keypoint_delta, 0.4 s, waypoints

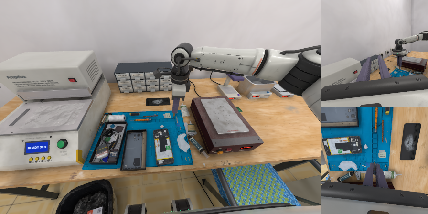R 71 389 362, 0 100 0, 10 0 100, 9. L -370 126 195, 62 -1 79, 79 0 -62, 24. Base. Head -5 46. Camera 480, 0 72 70, 100 0 0

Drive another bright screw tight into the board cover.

R498506502500500508498500491 L500500500
